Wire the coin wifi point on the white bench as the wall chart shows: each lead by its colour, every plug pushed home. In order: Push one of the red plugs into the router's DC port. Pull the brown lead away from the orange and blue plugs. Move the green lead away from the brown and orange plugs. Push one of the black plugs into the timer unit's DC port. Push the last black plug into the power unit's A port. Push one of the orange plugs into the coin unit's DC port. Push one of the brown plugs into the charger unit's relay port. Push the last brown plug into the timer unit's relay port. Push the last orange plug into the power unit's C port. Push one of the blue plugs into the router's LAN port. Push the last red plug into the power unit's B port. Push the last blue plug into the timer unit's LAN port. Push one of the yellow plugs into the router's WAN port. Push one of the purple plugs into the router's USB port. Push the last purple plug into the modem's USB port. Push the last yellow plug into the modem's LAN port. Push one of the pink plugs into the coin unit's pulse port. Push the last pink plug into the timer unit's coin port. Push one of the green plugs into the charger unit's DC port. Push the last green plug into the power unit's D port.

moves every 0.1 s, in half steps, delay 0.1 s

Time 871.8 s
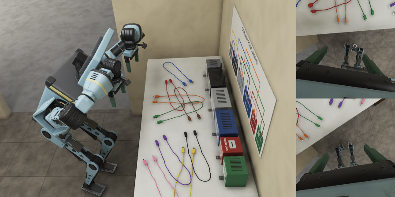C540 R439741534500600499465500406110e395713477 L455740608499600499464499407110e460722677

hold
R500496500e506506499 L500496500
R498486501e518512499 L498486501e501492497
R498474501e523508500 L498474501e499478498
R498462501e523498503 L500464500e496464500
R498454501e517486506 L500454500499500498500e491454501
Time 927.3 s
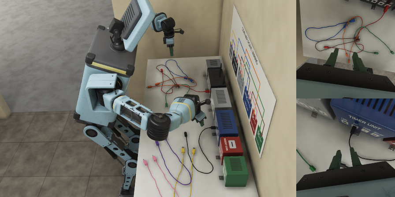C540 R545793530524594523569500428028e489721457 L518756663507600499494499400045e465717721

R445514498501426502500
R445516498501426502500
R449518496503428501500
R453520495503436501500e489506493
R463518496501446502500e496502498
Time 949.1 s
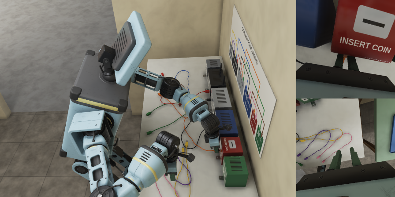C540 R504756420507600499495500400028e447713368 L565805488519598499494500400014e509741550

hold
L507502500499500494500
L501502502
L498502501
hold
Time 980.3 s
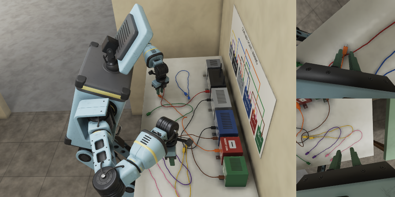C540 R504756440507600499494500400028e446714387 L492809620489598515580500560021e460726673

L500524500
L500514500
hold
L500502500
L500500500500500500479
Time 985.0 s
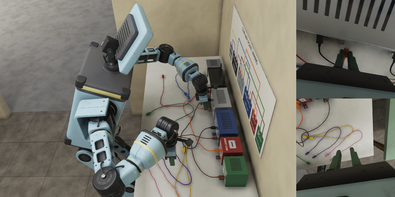C540 R505756440507600499494500400028e446714387 L564805572519598499495500400014e506736632

hold
hold
L509498499
L517498497501500497500
L519498496
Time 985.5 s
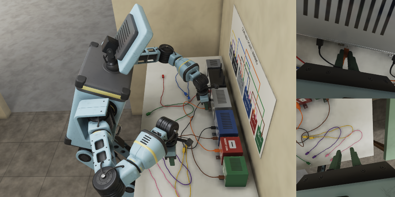C540 R504756440507600499494500400028e446714387 L566805572520598499494500400014e506736631

L518500499
L519500500
L521500499
L525500499
L528500500
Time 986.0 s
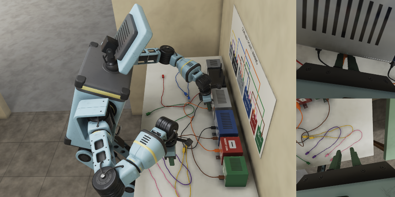C540 R504756440507600499494500400028e446714387 L569805571519598499494500400014e508736628

hold
hold
L510502501
L501502502
hold
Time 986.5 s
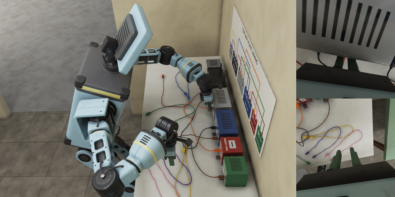C540 R504756440507600499494500400028e446714387 L570805571519598499494500400014e508736628

L501500502
hold
hold
L501500502500500500514
hold
hold
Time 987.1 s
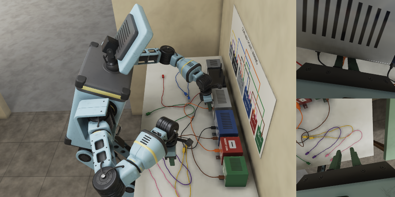C540 R505756440507600499494500400028e446714387 L570805572520598499494500400028e507736628

hold
L499498498
L495488499e500488507
L487474501500502500500e498480515
L474458511499512498500
L462448523499524498500
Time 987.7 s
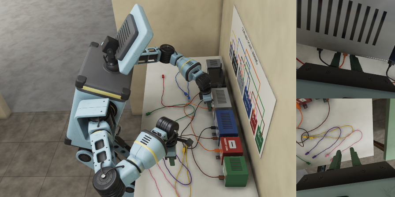C540 R505756440507600499494500400028e446714387 L567800572520598498491500400028e506733632

L456460540500544496500
L457478553499564494500
L458494562499574494500
L460500566497578495500e441486573
L460504566497580495500
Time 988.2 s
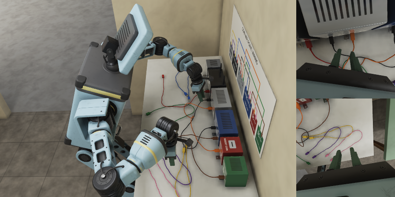C540 R504756440507600499494500400028e446714387 L556794585521597486444500417028e493729652

L459506564497580495500
L458512562496578498500
L458518562495578499500
L462524557495574499500
L469526549495566499500
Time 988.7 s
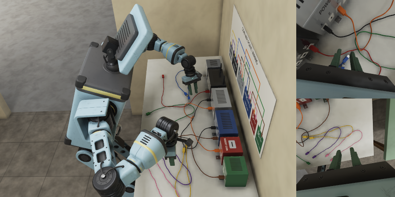C540 R504756440507600499494500400028e446714387 L544798603506595469402500482028e479729664

L477522535497548499500
L484516524497532499500
L491510512500518500500
L496506505500508500500
hold
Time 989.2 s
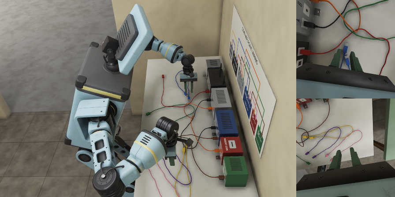C540 R504756440507600499494500400028e446714387 L540801609497594466400500509028e477730665

hold
hold
L500512496
L498526492e508504493
L498540492e509508492
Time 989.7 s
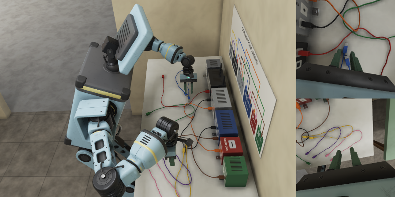C540 R504756440507600499494500400028e446714387 L540804608497594466400500510028e477731664

L501544495500498500500
L499540498
L499524498
L500514500
L500506500
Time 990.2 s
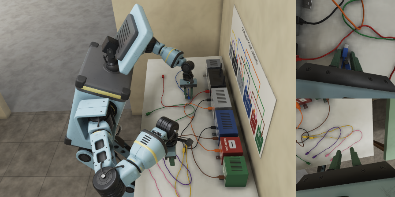C540 R504756440507600499494500400028e446714387 L540813607497594466400500509028e479734663

L500502500
hold
L500500500500500500472
L500500500
hold
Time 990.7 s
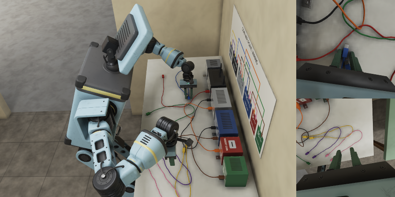C540 R504756440507600499494500400028e446714387 L540813607497594466400500509015e479734663

hold
hold
hold
L500488500500498500500
L501474502500494500500
L507454503500482500500
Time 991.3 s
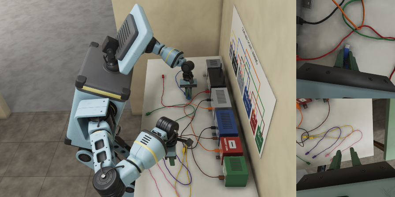C540 R505756440507600499494500400028e446714387 L540810607498594466400500507014e478733663

L510444506500470500500
L518450515500452500500
L527464521500438500500
L530478527500430500500e486484511
L532488527498428501500e489484509
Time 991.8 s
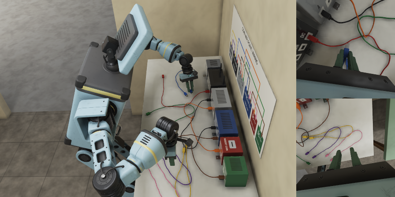C540 R504756440507600499494500400028e446714387 L545800612513594469408500461014e474728667

L534494529497428499500
L532498530500428500500
L532498530500428500500
L534502529500428500500
L535506528500430500500
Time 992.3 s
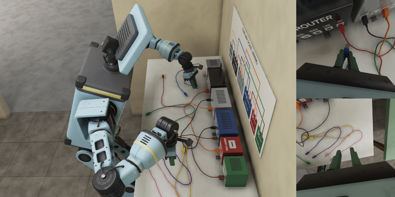C540 R504756440507600499494500400028e446714387 L554799620530594484453500412014e474727667

L536512525500436500500
L536522518500450500500
L536530509500464500500
L532526502500480500500e529508478
L528516500500490500500
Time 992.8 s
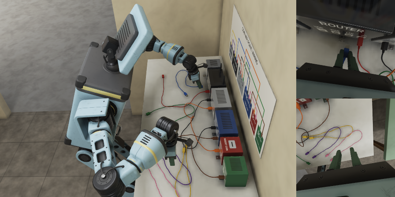C540 R505756440507600499494500400028e446714387 L564805624533594498492500400014e481731662

L519506500
L509504499500498500500
hold
hold
hold
L505500497
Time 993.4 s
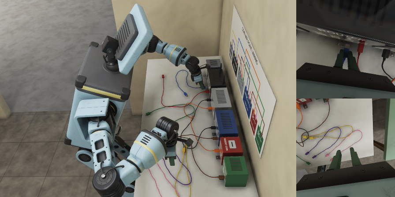C540 R504756440507600499494500400028e446714387 L567806624533594498495500400014e483731660

L510502497
L514502496499500503500
L515500498
L521498499
L522500498
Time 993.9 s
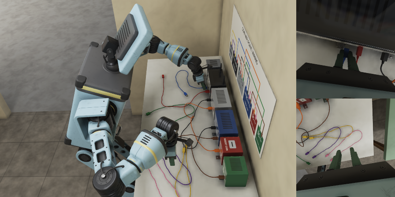C540 R504756440507600499494500400028e446714387 L570806623532595498495500400014e486732658

L527500498
L527500498501500497500
L522500498
hold
L506500499
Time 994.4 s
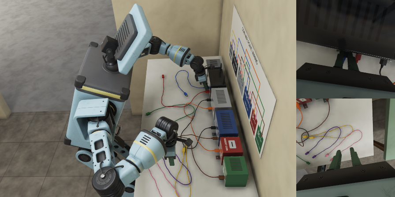C540 R504756440507600499494500400028e446714387 L573806623531595498495500400014e488733655

L497500499
L496500500
hold
hold
L497498499500500500514
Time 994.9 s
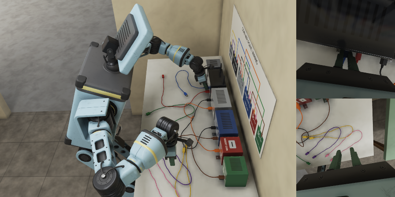C540 R505756440507600499494500400028e446714387 L573806623533594498495500400014e487733656

hold
L497498499
hold
L497494499
L493482500
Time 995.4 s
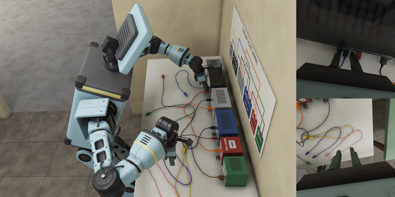C540 R504756440507600499494500400028e446714387 L572805623533594498495500400028e487732657

L480466505500498500500
L465452512500492500500
L446454527500478500500
L426468548498460501500e441472545
L412484567498446501500
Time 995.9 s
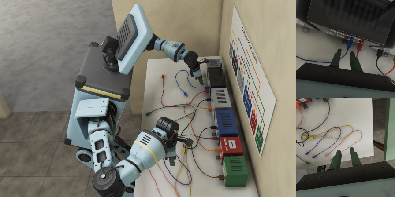C540 R505756440507600499494500400028e446714387 L560795629533594504511500401028e477727665

L403496576500436500500
L401500580500432500500
L399500581500430500500
L399500581500430500500
L396502580500430500500
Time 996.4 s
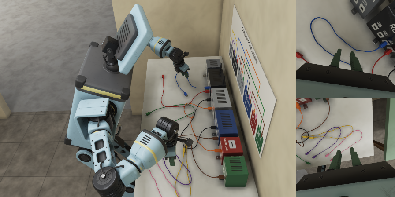C540 R504756440507600499494500400028e446714387 L533794650525594523567500426028e455722675

L396504580500430500500
L395506579500430500500
L403514572500432500500
L414526563500438500500
L434530549498450501500
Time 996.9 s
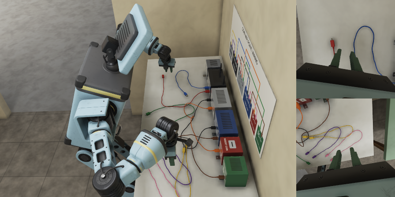C540 R504756440507600499494500400028e446714387 L505798671505594534599500485028e437716678

L457526533498466501500
L476518519501480502500
L489510509
L495504503500496500500
hold
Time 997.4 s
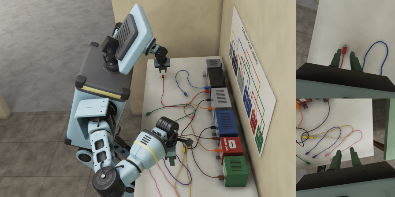C540 R505756440507600499494500400028e446714387 L500802675500594534600500499028e434715678

L500500500
hold
hold
L501512502500496500500
L499526503500492500500
L497538502500492500500
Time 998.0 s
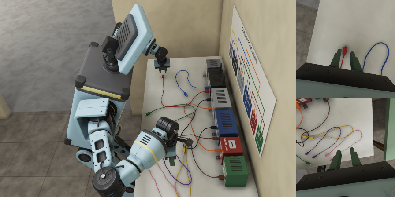C540 R504756440507600499494500400028e446714387 L500804675499594534600500502028e436715678

L497544502500494500500
L498538501
L500524500
L500514500
hold
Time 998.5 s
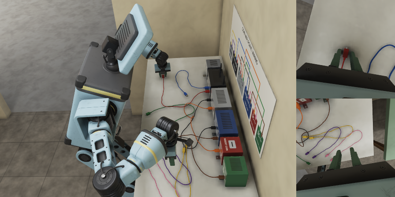C540 R504756440507600499494500400028e446714387 L500813676498594534600500505028e440718678

L500502500
L500500500500500500472
hold
hold
hold
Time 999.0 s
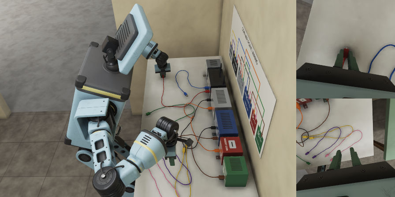C540 R504756440507600499494500400028e446714387 L500813675498594534600500505014e440718678

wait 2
L500488500500502500500
L502472499500506500500
L506450499500512500500
L515434498500518500500e472490503
L541432494500526500500
